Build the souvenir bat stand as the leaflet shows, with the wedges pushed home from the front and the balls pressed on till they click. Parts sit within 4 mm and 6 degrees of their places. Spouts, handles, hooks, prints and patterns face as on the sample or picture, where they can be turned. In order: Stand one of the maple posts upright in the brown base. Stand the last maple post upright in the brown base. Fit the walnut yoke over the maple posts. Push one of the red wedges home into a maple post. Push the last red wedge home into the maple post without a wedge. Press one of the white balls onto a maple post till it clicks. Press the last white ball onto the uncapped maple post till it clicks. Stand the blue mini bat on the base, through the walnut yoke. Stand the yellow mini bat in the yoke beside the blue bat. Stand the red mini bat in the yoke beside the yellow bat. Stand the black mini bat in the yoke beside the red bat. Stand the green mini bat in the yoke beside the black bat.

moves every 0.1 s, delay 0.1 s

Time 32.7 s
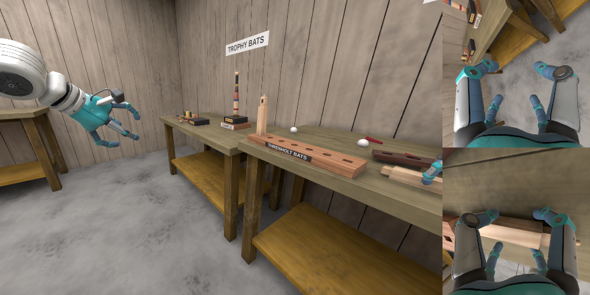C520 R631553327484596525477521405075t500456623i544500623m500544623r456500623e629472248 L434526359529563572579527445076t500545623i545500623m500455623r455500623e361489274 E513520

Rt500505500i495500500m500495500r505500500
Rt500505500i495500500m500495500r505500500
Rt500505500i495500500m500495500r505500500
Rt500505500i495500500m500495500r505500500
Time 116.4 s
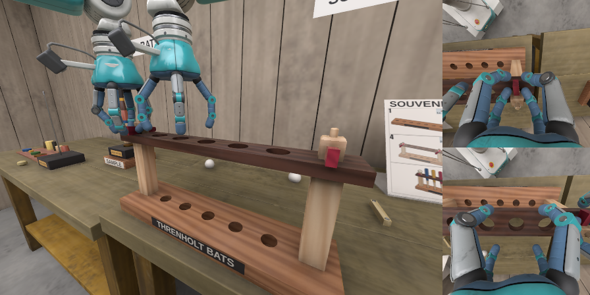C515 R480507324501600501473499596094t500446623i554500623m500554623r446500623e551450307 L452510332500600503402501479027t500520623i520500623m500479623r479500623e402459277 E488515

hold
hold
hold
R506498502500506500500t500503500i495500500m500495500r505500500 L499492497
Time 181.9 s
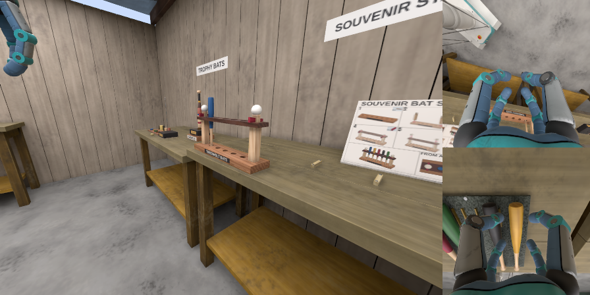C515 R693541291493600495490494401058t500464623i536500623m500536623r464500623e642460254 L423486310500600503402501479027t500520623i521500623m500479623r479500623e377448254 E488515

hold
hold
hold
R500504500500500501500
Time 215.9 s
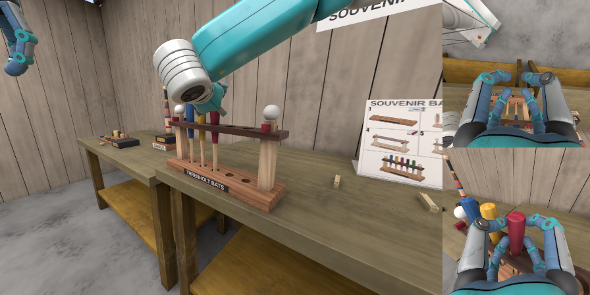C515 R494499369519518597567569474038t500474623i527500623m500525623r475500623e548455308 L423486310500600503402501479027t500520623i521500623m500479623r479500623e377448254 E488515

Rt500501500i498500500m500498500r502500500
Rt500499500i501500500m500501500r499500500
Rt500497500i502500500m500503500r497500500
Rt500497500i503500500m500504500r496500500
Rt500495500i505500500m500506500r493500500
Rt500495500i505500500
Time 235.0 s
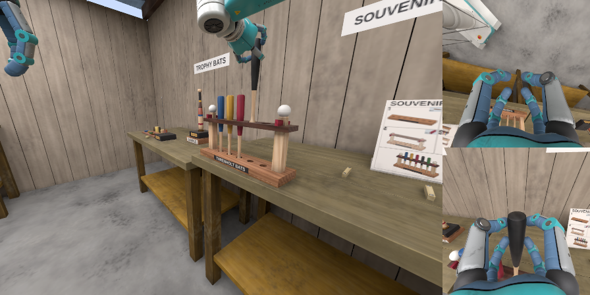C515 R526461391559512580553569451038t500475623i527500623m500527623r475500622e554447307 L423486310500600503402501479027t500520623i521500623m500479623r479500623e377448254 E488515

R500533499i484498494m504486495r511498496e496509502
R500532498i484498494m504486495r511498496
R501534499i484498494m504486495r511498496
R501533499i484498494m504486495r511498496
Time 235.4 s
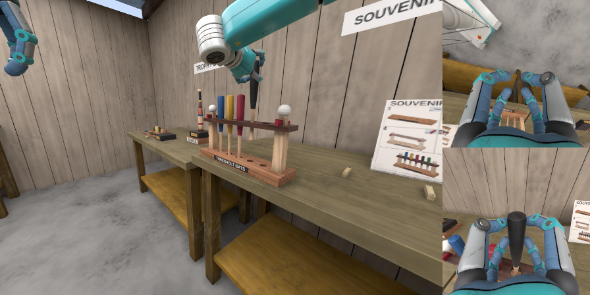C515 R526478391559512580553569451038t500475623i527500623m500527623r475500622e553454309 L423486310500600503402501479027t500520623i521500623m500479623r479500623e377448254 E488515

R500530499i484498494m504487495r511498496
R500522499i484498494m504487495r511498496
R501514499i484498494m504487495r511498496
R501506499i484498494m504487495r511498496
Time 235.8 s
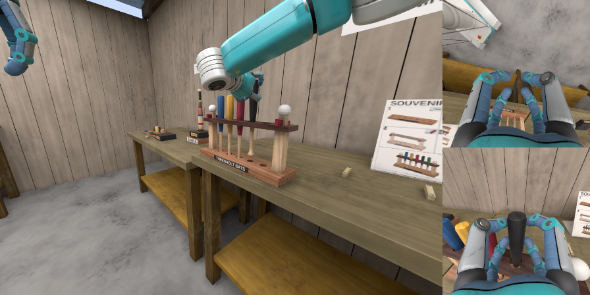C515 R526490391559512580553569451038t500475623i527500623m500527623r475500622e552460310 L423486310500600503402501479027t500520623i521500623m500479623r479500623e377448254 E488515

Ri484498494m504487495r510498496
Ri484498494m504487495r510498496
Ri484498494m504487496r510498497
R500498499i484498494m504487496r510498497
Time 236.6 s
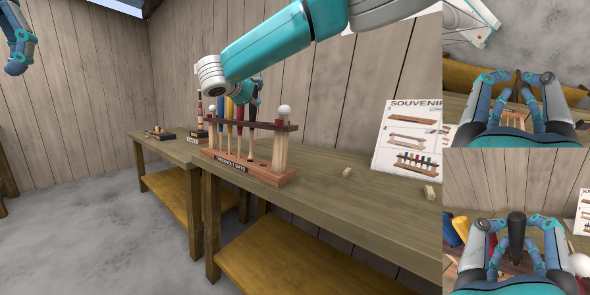C515 R526492391559513580553569450038t500475623i527500623m500527623r475500622e552461310 L423486310500600503402501479027t500520623i521500623m500479623r479500623e377448254 E488515

R500504499i484498494m504486495r511498496
R501504499t501512495i484498494m505486495r510498496
R501504498t501512495i484498494m505486495r510498496
R500504498i484498494m505486495r510498496
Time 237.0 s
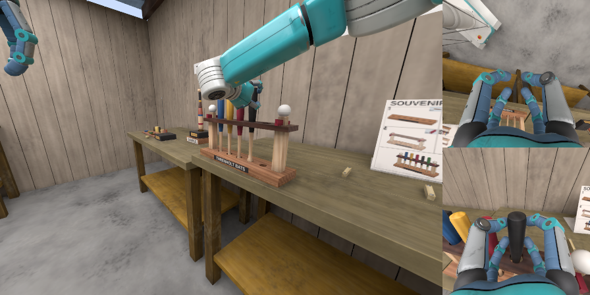C515 R526495391559513580552569450038t500475623i527500623m500527623r475500622e552462310 L423486310500600503402501479027t500520623i521500623m500479623r479500623e377448254 E488515

R500504499i484498494m505486495r510498496
R500504499i484498494m505486495r510498496
R500504499i484498494m505486495r510498496
R500504499i484498494m505486495r510498496
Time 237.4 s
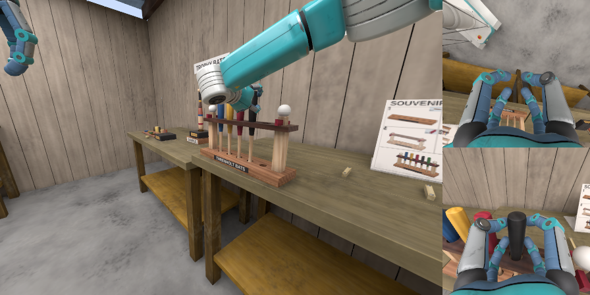C515 R526497391559513580552569450038t500475623i527500623m500527623r475500622e552464311 L423486310500600503402501479027t500520623i521500623m500479623r479500623e377448254 E488515

R500503499i484498494m505486495r510498496
Ri484498494m505486495r510498496
Ri484498494m505486495r510498496
Ri484498494m505487495r510498496
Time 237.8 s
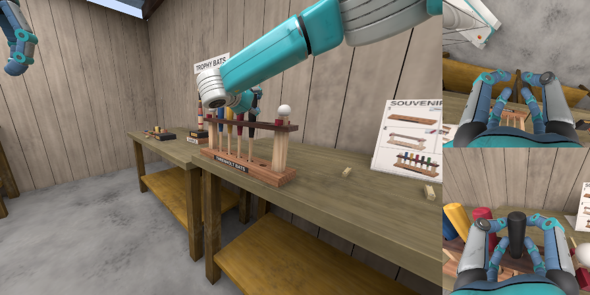C515 R526499391559513580552569450038t500475623i527500623m500527623r475500622e551465311 L423486310500600503402501479027t500520623i521500623m500479623r479500623e377448254 E488515

Ri484498494m505487495r510498496
Rt500508497i489499496m503491497r507499497
Rt500502500i497500500m501498500r502500500
Rt500499500i501500500m500501500r499500500
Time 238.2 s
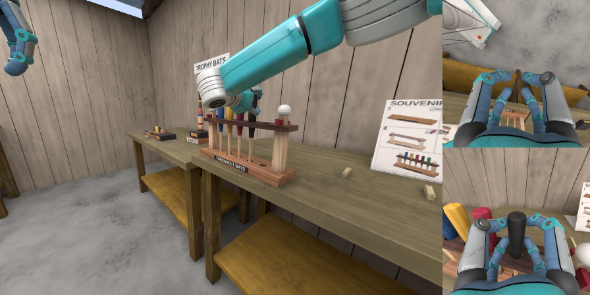C515 R526499391559513580552569450039t500475623i527500623m500527623r475500622e551465311 L423486310500600503402501479027t500520623i521500623m500479623r479500623e377448254 E488515

Rt500498500i502500500m500502500r498500500
Rt500497500i503500500m500503500r497500500
Rt500494500i505500500m500505500r494500500
Rt500493500i506500500m500506500r493500501
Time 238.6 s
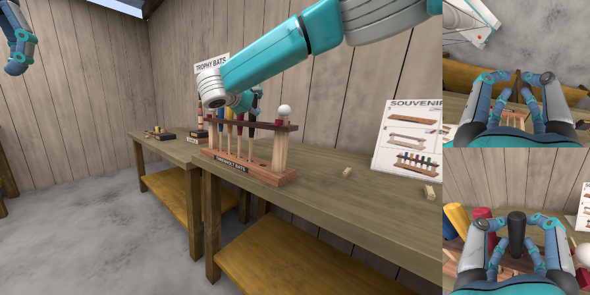C515 R526499391559513580552569450045t500472624i530500623m500530623r472500623e551465311 L423486310500600503402501479027t500520623i521500623m500479623r479500623e377448254 E488515

Rt500495500i503500500m500503500r496500501
Rt500499500i500500499
Ri499500500
Ri499500500
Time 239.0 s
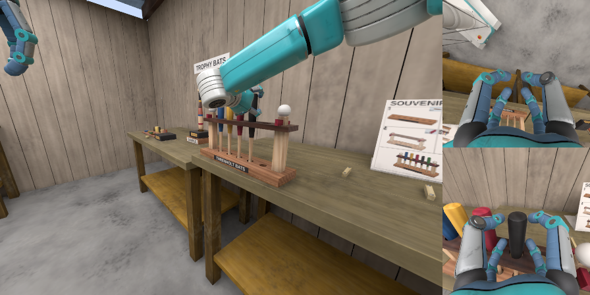C515 R526499391559513580552569450054t500466624i534500623m500534623r467500623e551465311 L423486310500600503402501479027t500520623i521500623m500479623r479500623e377448254 E488515

Rt500500499
hold
hold
hold
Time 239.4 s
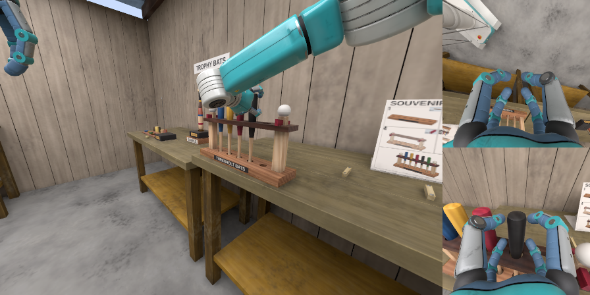C515 R526499391559513580552569450053t500467623i533500623m500534623r467500624e551465311 L423486310500600503402501479027t500520623i521500623m500479623r479500623e377448254 E488515

hold
R499489497t500497501i503500500m500503500r497500500
R498477493
R499464484499500501500t500497500e505467495
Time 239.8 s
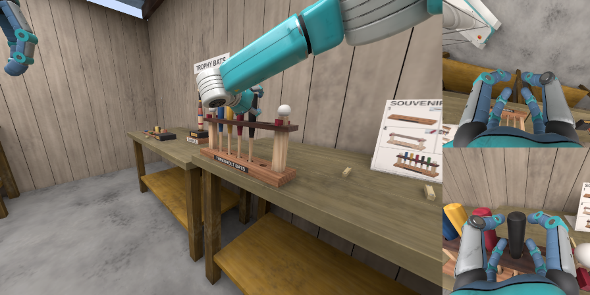C515 R526498390558513580552569450054t500466623i533500623m500534623r467500624e551464310 L423486310500600503402501479027t500520623i521500623m500479623r479500623e377448254 E488515

R504459473497501503500m500501500e514456492
R515472459493501506500
R525491450491500509500e542466492 L501499499
R536502450490501510500e548470489
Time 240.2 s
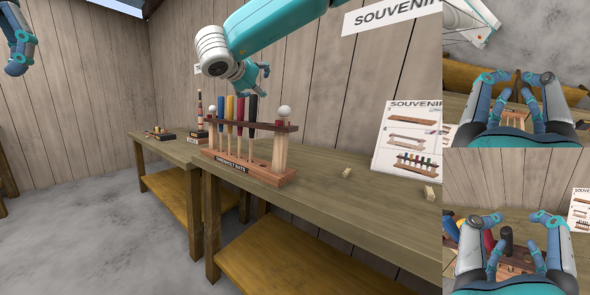C515 R528485379558520579549569447060t500463623i536500623m500536623r464500624e559449308 L423486310500600503402501479027t500520623i521500623m500479623r479500623e377448254 E488515

R542507454489502510500e552480489
R547510459489502511500e558489488
R552512465489501511500
R554514470489501511500
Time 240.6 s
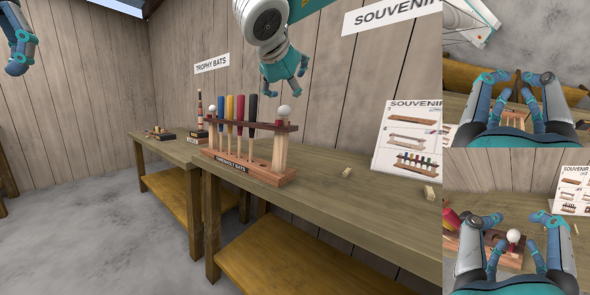C515 R545487359554541574538567436060t500463623i536500623m500536623r464500624e582439303 L423486310500600503402501479027t500520623i521500623m500479623r479500623e377448254 E488515

R554514473489502510500
R555514475489502510500
R556515476489501510500
R556516478489501510500
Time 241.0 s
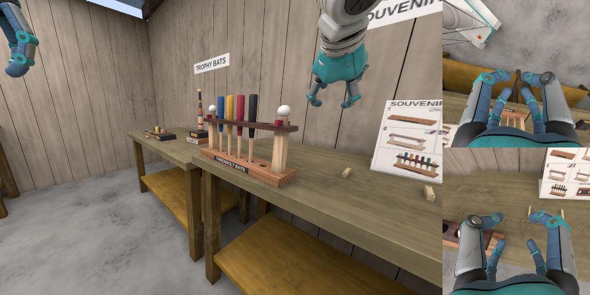C515 R572495346546562563525559424060t500463623i536500623m500536623r464500624e617442286 L423486310500600503402501479027t500520623i521500623m500479623r479500623e377448254 E488515

R556515479490502510500
R557515480490502509500
R557516480490502509500
R556516480490502510500
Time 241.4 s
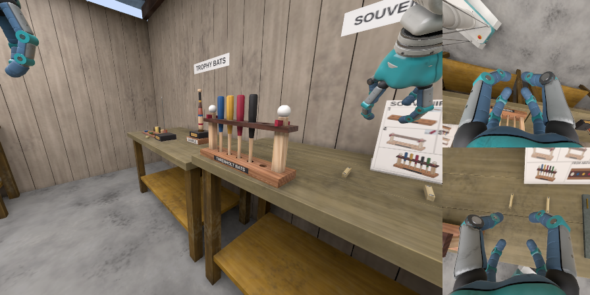C515 R593502337538576553517551416060t500463623i536500623m500536623r464500624e632448269 L423486310500600503402501479027t500520623i521500623m500479623r479500623e377448254 E488515

R557515480489502510500
R557515480489502509500
R557516481490501509500e510514460
R557516481490501509500
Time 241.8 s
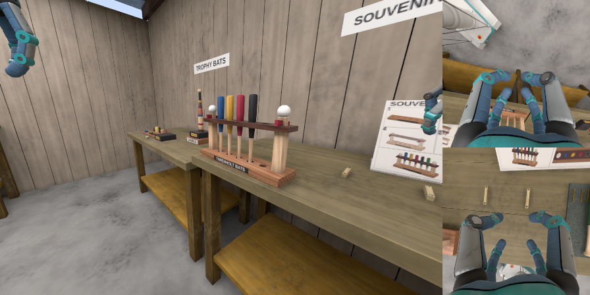C515 R618510328527588539508538408060t500463623i536500623m500536623r464500624e642454247 L423486310500600503402501479027t500520623i521500623m500479623r479500623e377448254 E488515

R557516481490502508500
R556516480489502508500
R556516480489501508500
R557516481490501508500e501504501
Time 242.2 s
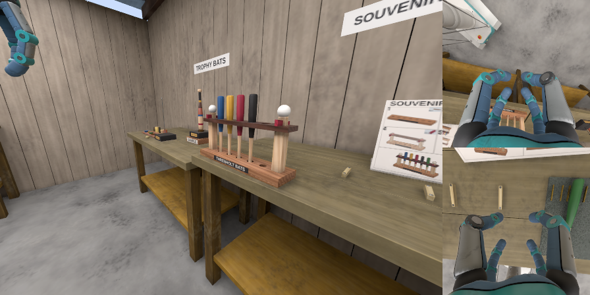C515 R643518319515596523501523403060t500463623i536500623m500536623r464500624e644457236 L423486310500600503402501479027t500520623i521500623m500479623r479500623e377448254 E488515

R557517481490502508500
R558517481489502508500
R557517481489502508500
R552520483490501507500
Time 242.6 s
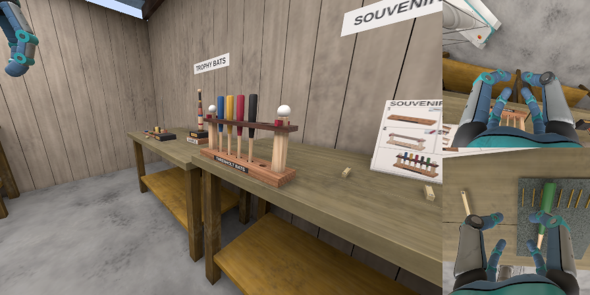C515 R667526310503600507496507400060t500463623i536500623m500536623r464500624e644457239 L423486310500600503402501479027t500520623i521500623m500479623r479500623e377448254 E488515

R545524485492501505500
R530523491495501502500
R513521497e497512521
R503514499
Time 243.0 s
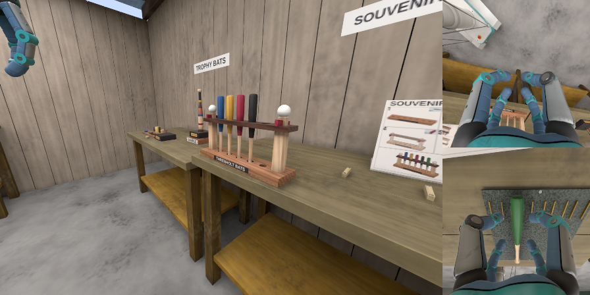C515 R685536303494600494494493400060t500463623i536500623m500536623r464500624e640458258 L423486310500600503402501479027t500520623i521500623m500479623r479500623e377448254 E488515

hold
R499499500
hold
hold
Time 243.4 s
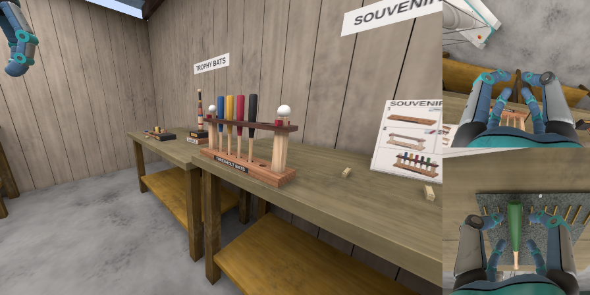C515 R686540303494600494494493400060t500463623i536500623m500536623r464500624e641460260 L423486310500600503402501479027t500520623i521500623m500479623r479500623e377448254 E488515

R501503501500500501500
R500509502500499501500
R500517502499499501500
R500522502
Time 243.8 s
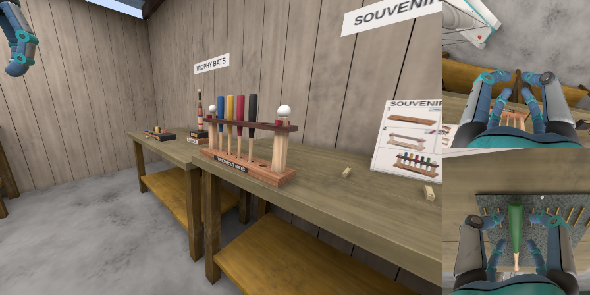C515 R686542304493600494495493400060t500463623i536500623m500536623r464500624e640462262 L423486310500600503402501479027t500520623i521500623m500479623r479500623e377448254 E488515

R500520501500500501500e499515509
R500513500e501512504
R501506499500500500500e501507499
Re500503501
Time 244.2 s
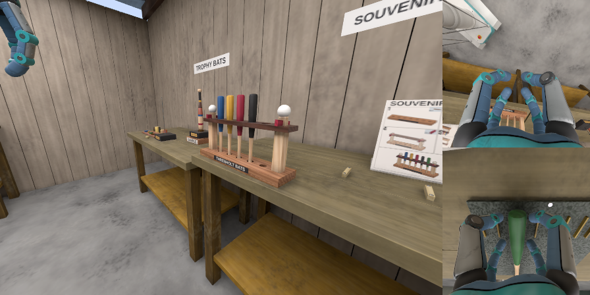C515 R686551304491599493495492400060t500463623i536500623m500536623r464500624e640467266 L423486310500600503402501479027t500520623i521500623m500479623r479500623e377448254 E488515

hold
hold
Rt500502500i497500500m500497500r503500500
Rt500505500i495500500m500495500r506500500
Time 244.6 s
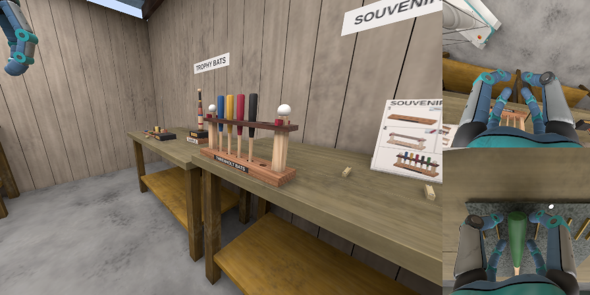C515 R686551305492599493495492400060t500463623i536500623m500536623r464500624e640468266 L423486310500600503402501479027t500520623i521500623m500479623r479500623e377448254 E488515

Ri495500500m500495500
Rt500505500i495500500m500495500r506500500
Rt500505500i495500500m500495500r506500500
Rt500505500i495500500m500495500r506500500
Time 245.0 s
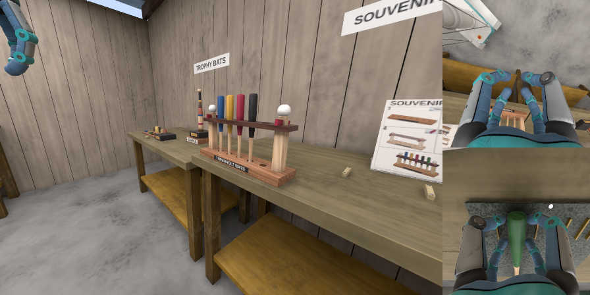C515 R686551305492599493495492400049t500469623i531500623m500531623r470500624e640468266 L423486310500600503402501479027t500520623i521500623m500479623r479500623e377448254 E488515

Rt500505500i495500500m500495500r506500500
Rt500502500i499500500m500499500r501500499
Rt500503499i494500498m500494498r507500497
Rt500507497i488500495m500488495r513500495
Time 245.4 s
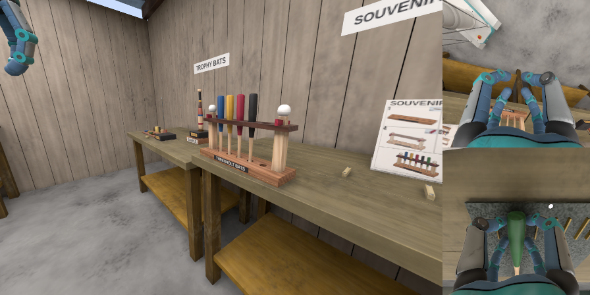C515 R686551305492599493495492400043t500472623i529500624m500529624r473500624e640468266 L423486310500600503402501479027t500520623i521500623m500479623r479500623e377448254 E488515

Rt500510496i483500493m500483493r517500493
Rr516500494
Ri485500495m500486495
Ri486500495
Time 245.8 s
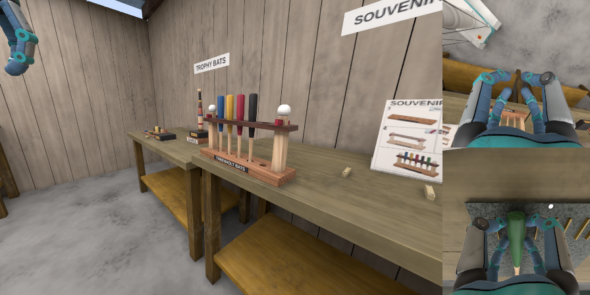C515 R686551305492599493495492400040t500474623i527500623m500526622r475500623e640468266 L423486310500600503402501479027t500520623i521500623m500479623r479500623e377448254 E488515

hold
hold
hold
hold
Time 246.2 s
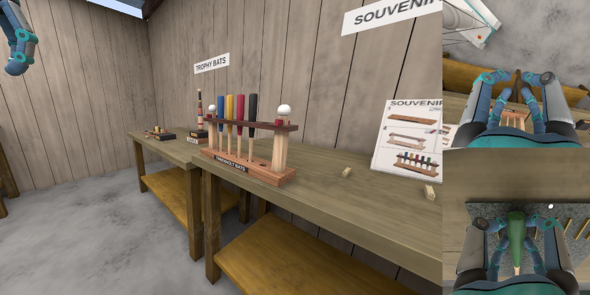C515 R686551305492599493495492400040t500474623i527500623m500527622r475500623e640468266 L423486310500600503402501479027t500520623i521500623m500479623r479500623e377448254 E488515

R499499500
hold
hold
R500487500
R500475499
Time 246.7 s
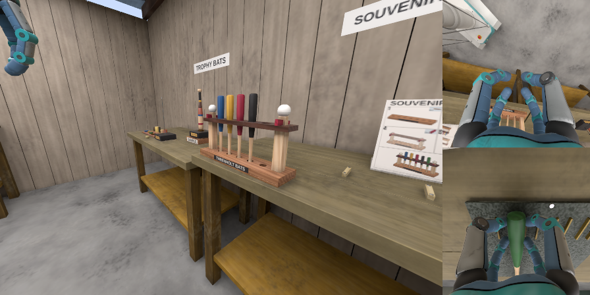C515 R686551305492599492495492400040t500474623i527500623m500527622r475500623e640467266 L423486310500600503402501479027t500520623i521500623m500479623r479500623e377448254 E488515

R500470498
R500472498
R500482499
R500493500
